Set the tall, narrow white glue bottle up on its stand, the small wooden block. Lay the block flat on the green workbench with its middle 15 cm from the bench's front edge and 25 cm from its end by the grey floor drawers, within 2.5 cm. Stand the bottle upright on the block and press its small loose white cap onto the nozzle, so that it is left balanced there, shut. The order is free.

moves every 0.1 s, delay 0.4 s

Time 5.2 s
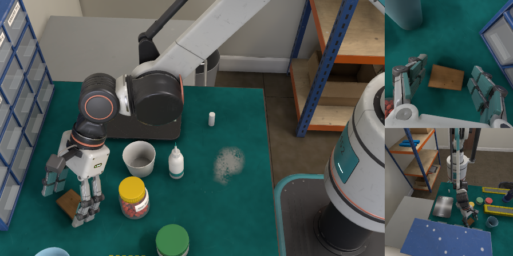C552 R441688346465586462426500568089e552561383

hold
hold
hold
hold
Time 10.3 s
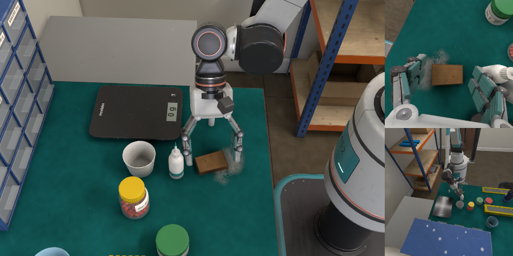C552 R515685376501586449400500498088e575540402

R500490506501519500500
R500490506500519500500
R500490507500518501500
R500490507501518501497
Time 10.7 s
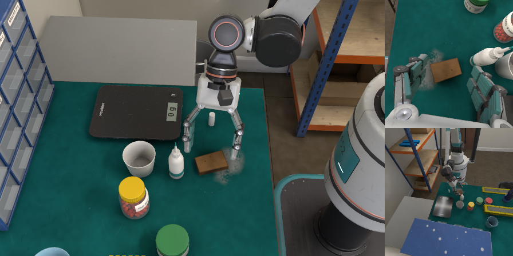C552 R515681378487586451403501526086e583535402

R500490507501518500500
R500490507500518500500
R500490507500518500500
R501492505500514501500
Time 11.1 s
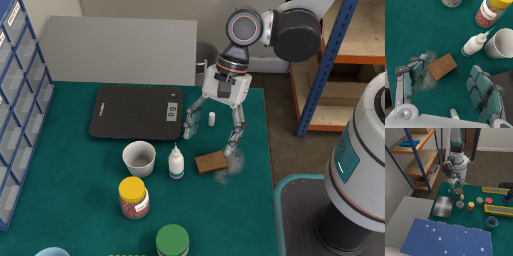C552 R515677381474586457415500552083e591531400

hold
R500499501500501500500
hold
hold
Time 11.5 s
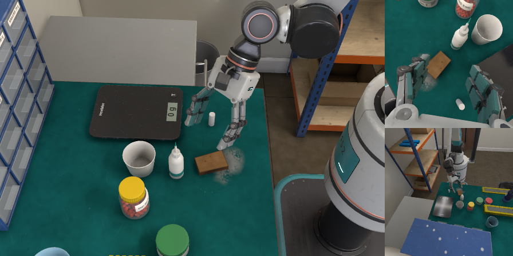C552 R514673384464587466432500573082e598528399

R502498500
R500498499
R493501493
R484503486
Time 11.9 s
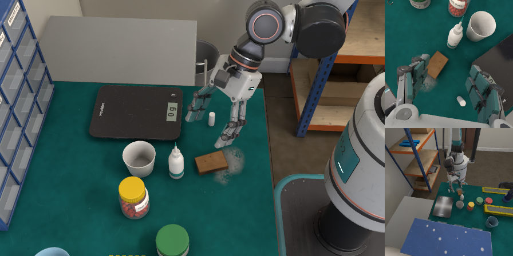C552 R514673384463587467434500575082e598528399

R476504480
R473506476501500500489
R476509479
R482512485500500501471
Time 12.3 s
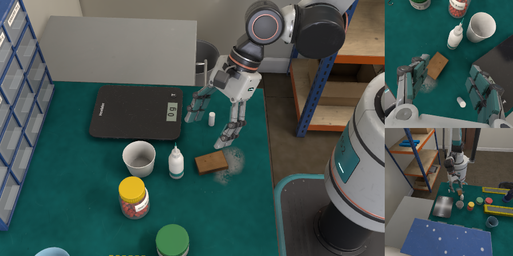C552 R512673382463587467434500575082e595529398

R491514492
R497514497
R500508500
hold
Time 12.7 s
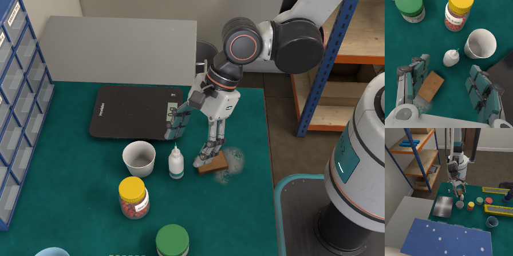C552 R502676373463587468434499575081e588532395

hold
R501498501500501500475
hold
hold
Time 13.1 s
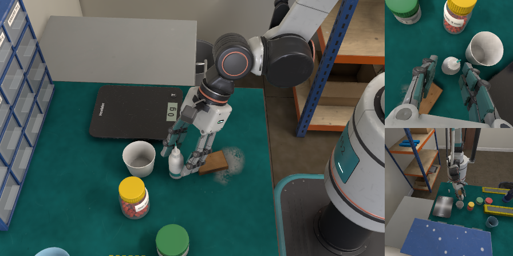C552 R499682371462587468434499575053e580536393

R501499501
hold
hold
hold
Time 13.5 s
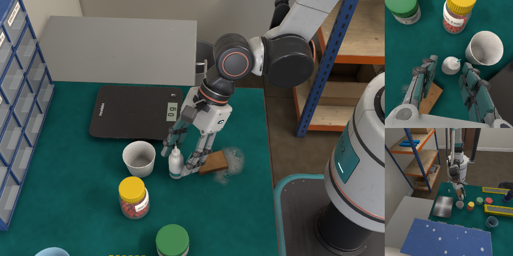C552 R499682371462587468435499576053e580536393

hold
hold
R501498500500499500496
hold
R501499501
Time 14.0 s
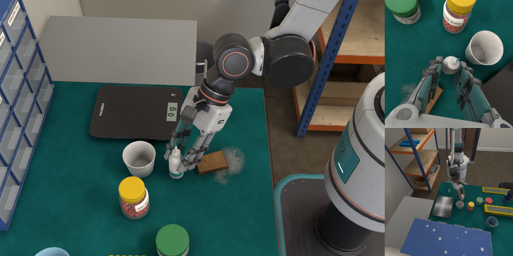C552 R499682371462587468435499576031e580536393

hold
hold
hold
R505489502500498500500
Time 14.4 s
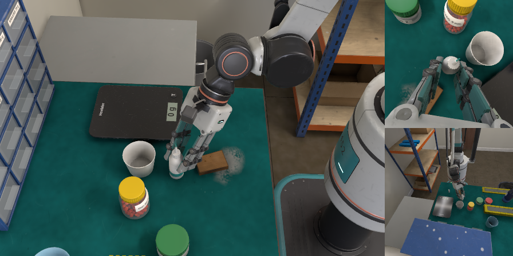C552 R499682371463587468434499575030e580536393

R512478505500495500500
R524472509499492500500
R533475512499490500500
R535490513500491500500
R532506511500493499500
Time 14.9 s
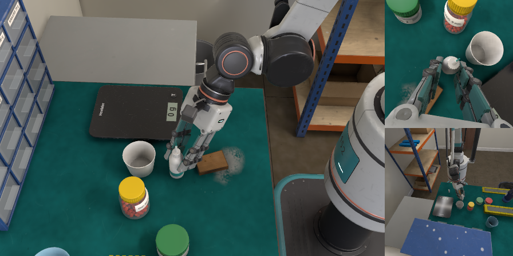C552 R500679372464587467432499574031e586533394

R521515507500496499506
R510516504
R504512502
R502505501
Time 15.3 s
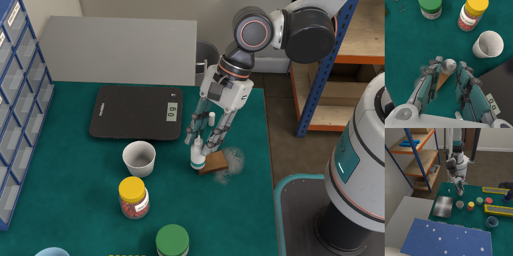C552 R514673376468587462423500564032e596529397

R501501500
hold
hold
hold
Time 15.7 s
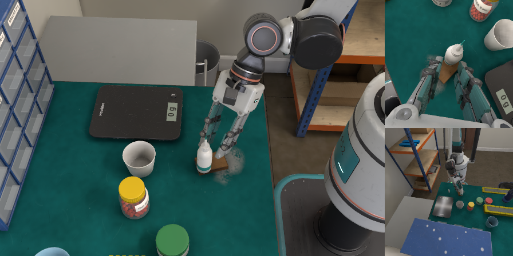C552 R518679378470587461422500562032e590532398

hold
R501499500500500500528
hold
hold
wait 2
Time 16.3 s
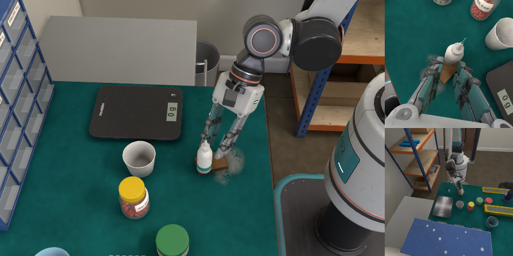C552 R518679378470587462422500562028e590532398

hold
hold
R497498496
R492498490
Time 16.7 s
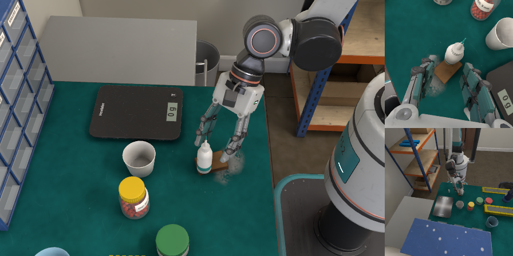C552 R518679378470587462422500562056e590532398

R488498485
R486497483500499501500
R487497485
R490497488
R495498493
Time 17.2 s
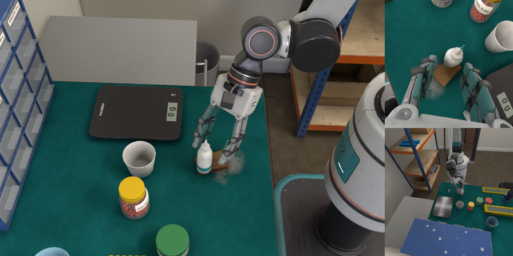C552 R515679375470587462422500562056e589532396

hold
hold
R501498501499500500472
hold
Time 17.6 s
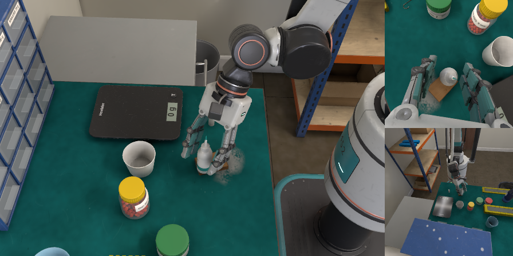C552 R510678368470587462421500561056e587533394

R500499501500500500500
hold
hold
hold
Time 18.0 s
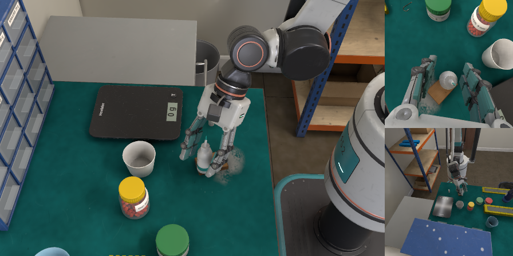C552 R510678368470587461421500562056e587533394

hold
R501499500500500500496
hold
hold
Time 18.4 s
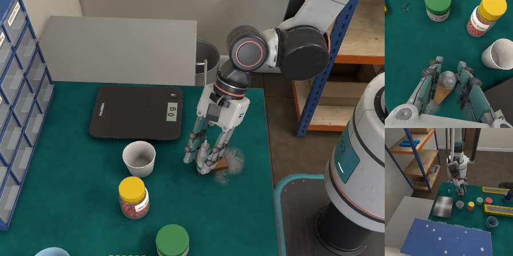C552 R510678368470587461421500562031e587533394

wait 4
R501499501
hold
hold
R502497501
R503494502
R505494505
R508496509
R509499510
R509501509
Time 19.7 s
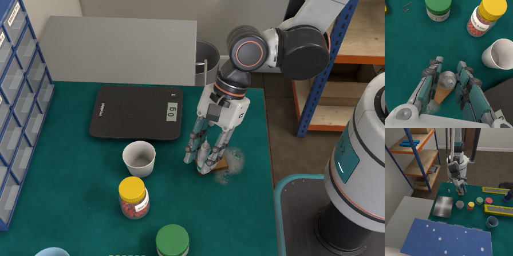C552 R510678368470587461421500562030e589532394

R506503506
R503504503
hold
hold
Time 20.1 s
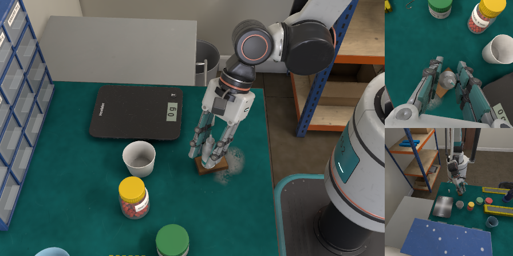C552 R513677372470587461421500562030e590531396

hold
R500500500500500500525
hold
hold
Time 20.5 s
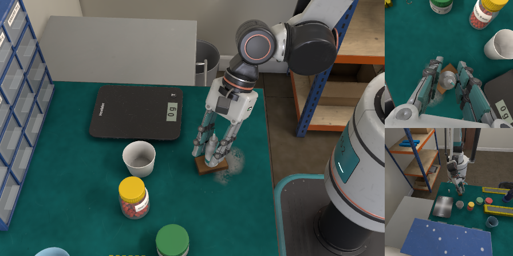C552 R514678373470587461421500562030e589532396

hold
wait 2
R504496505
R510493513
R517489524
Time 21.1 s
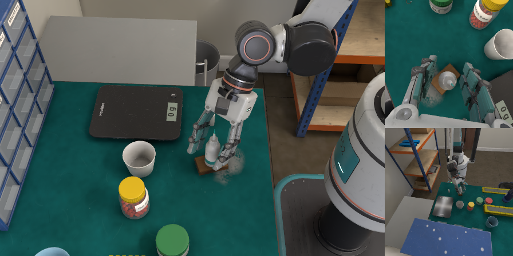C552 R514679372470587461421500562056e588532396

R523486533
R516490538501500500540
R501499540502499500540
R487508537502499499540
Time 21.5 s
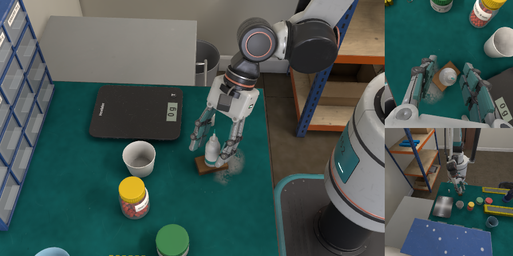C552 R517677376470587461421500561056e593530398

R482515531502499498540
R485516523502499499540
R493514516
R499509510501500500500
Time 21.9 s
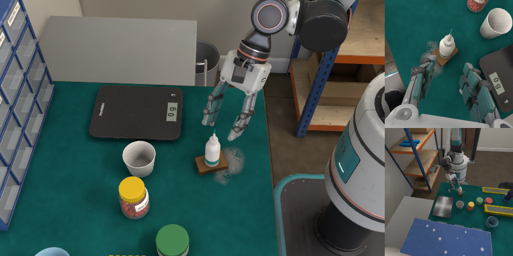C552 R521675393470587462421499561068e595530404

R501503504501500499500
R501499501
hold
hold
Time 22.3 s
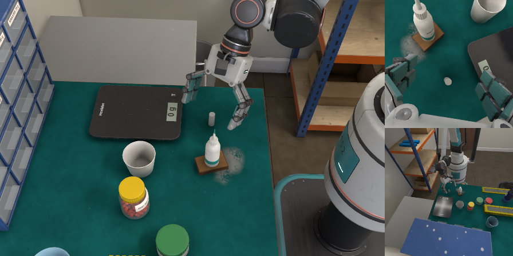C552 R515682402472588463420499560119e586534409

R500504500500500500460
R499508500500500500460
R499508500500500500460
R501506500500500500460
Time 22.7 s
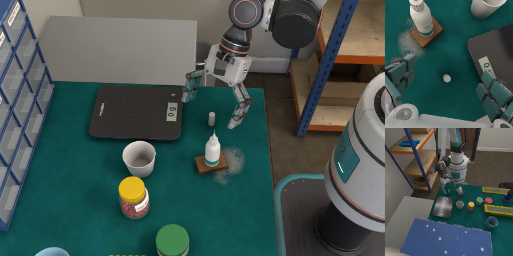C552 R515682402473589463420500560119e586534409

R501503500500500500460
R501500500500500500467
hold
R501499500500500500464
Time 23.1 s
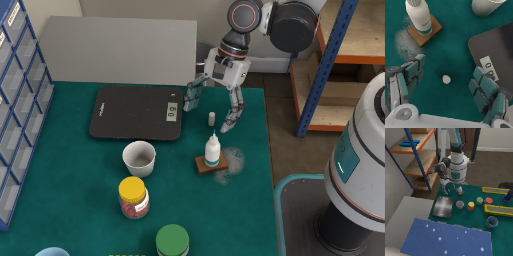C552 R515685402473589463420500560084e583536410

hold
hold
hold
hold
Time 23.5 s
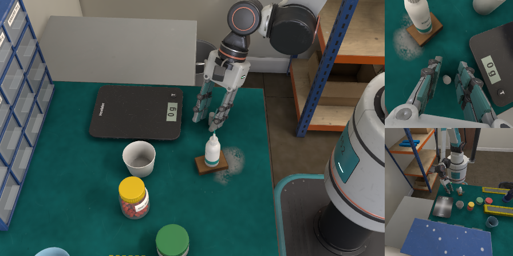C552 R515686402473589463420500560035e581537411

hold
R501496500
R501490500e499492500
R501483500e497484501
R501477500e498479501
R501473500e505477498
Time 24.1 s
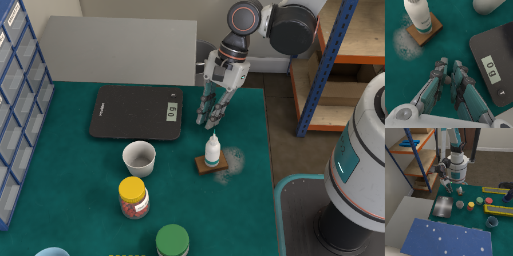C552 R515686402473589463420500560013e582537410

R501476500e503479499
R500478500e498480501
R500478500e498480501
R501480500e498481501
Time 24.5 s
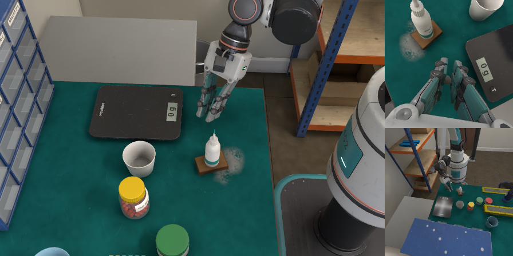C552 R515678402473589463420500560013e582531410

R501486500e491486503
Re492494502
hold
hold
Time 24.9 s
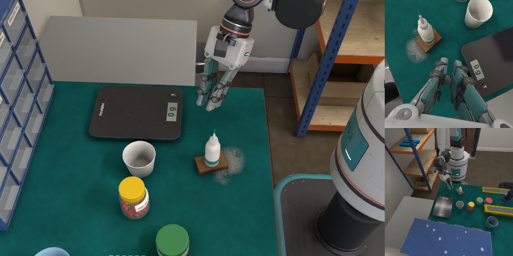C552 R515667402473589463420500560013e583519410

hold
hold
R501488496500499501500
R501476490500497500500
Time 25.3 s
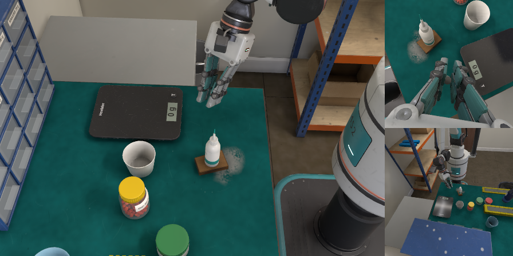C552 R515666402473589463420500560013e581517411

R502466481500496500500
R501462474500496501500
R501467464499496501500
R501477457499495501500
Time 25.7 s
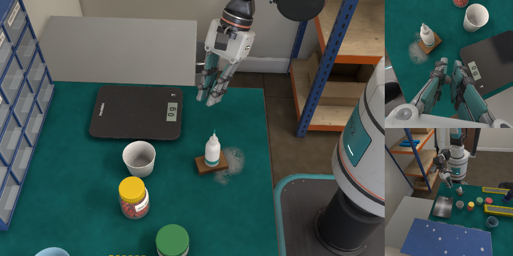C552 R515661400474589463419500558013e586514408

R500489457499496501500
R500498461499497501500
R500504472
R500507483499498500500
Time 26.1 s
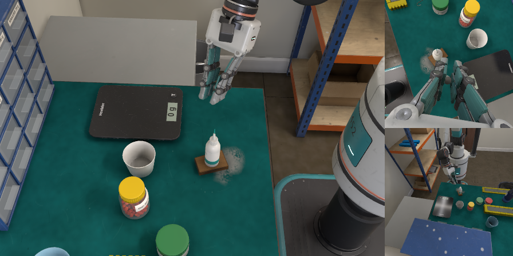C552 R515649388476589462415500553013e599508401

R501505493499499500500
R501501499
hold
hold
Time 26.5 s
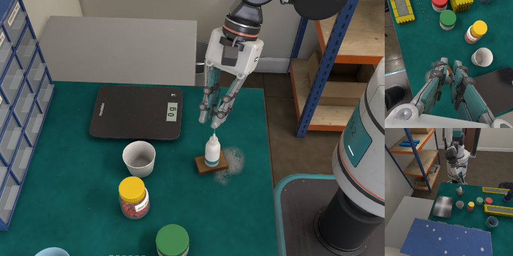C552 R515650373477589461413499550013e599508396

R500502501
R500505501
R500509501
R500512501
